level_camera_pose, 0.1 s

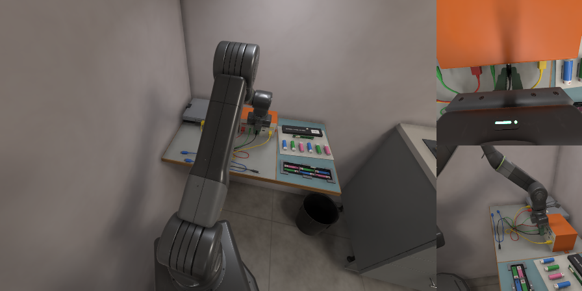R 201 659 742, 5 98 20, 97 0 -24, 9. Camera 1516, 0 72 70, 100 0 0
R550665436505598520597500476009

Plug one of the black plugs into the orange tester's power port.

R551665438505598520597500476000
